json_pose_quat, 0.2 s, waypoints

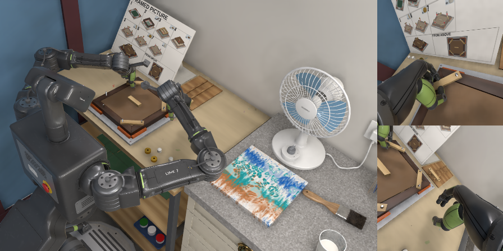R 492 -38 117, 0 0 -100, 94 34 0, 33, tips 15 23 124, 23 71 125, 6 71 125, -10 40 66, -21 39 60. L 552 278 38, 13 -11 -99, -68 -73 -1, 7, tips 17 -31 106, 18 -61 108, 6 -45 62, -10 -43 56, -22 -41 51. Base. Camera -358 -825 1191, 55 46 -70, 70 -71 8
{"right": {"position": [0.492, -0.038, 0.117], "rotation": [0.000, 0.574, 0.819, 0.001], "gripper": 0.033, "thumb": [0.015, 0.023, 0.124], "index": [0.023, 0.071, 0.125], "middle": [0.006, 0.071, 0.125], "ring": [-0.010, 0.040, 0.066], "little": [-0.021, 0.039, 0.060]}, "left": {"position": [0.552, 0.278, 0.038], "rotation": [0.028, 0.928, -0.364, 0.082], "gripper": 0.007, "thumb": [0.017, -0.031, 0.106], "index": [0.018, -0.061, 0.108], "middle": [0.006, -0.045, 0.062], "ring": [-0.010, -0.043, 0.056], "little": [-0.022, -0.041, 0.051]}, "base": [0.000, 0.000, 0.000]}

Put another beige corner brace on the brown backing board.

{"right": {"position": [0.492, -0.038, 0.116], "rotation": [0.001, 0.575, 0.818, 0.001], "gripper": 0.034, "thumb": [0.015, 0.022, 0.124], "index": [0.023, 0.072, 0.125], "middle": [0.006, 0.072, 0.125], "ring": [-0.010, 0.040, 0.065], "little": [-0.022, 0.039, 0.060]}, "left": {"position": [0.551, 0.278, 0.035], "gripper": 0.000, "thumb": [0.017, -0.036, 0.104], "index": [0.019, -0.055, 0.105], "middle": [0.006, -0.045, 0.063], "little": [-0.021, -0.041, 0.052]}, "base": [0.000, 0.000, 0.001]}
